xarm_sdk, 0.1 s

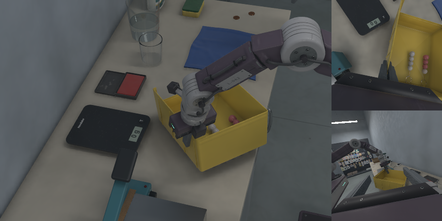R 417 -224 313, 34 94 -7, 94 -34 1, 110. L 562 231 105, 16 -24 -96, -73 -69 5, 3. Camera 289 1208 1209, 23 -68 -70, -96 -29 -4
right.set_servo_cartesian([417.4, -224.4, 313.4, 170.8, -86.0, 79.4])
right.set_gripper_position(850)
left.set_servo_cartesian([562.0, 230.9, 104.5, 176.7, -16.6, -45.7])
left.set_gripper_position(22)

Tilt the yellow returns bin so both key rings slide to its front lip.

right.set_servo_cartesian([417.4, -224.1, 313.5, 169.9, -86.0, 80.3])
left.set_servo_cartesian([570.5, 225.0, 126.4, 174.9, -12.4, -45.0])
left.set_gripper_position(0)
